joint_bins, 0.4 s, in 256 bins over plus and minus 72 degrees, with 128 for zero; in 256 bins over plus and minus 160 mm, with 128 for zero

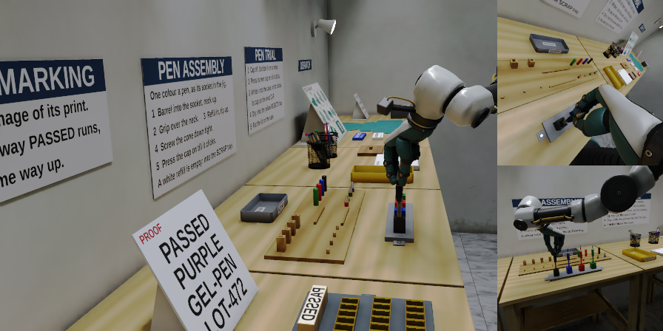R joints 47 -5 39 -37 -103 115, 549 -281 129, 0 0 -100, -40 -91 0, 1, tips 15 39 124, 24 56 125, 6 54 125, -10 43 56, -22 42 51. Torso joints 457. Base. Camera 1478 355 394, -62 -76 -20, -77 64 -5

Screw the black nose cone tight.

102 127 174 120 152 61 16 126 118 131 130 135 130 128 133 129 128 128 128 128 128 128 128 128 128 128
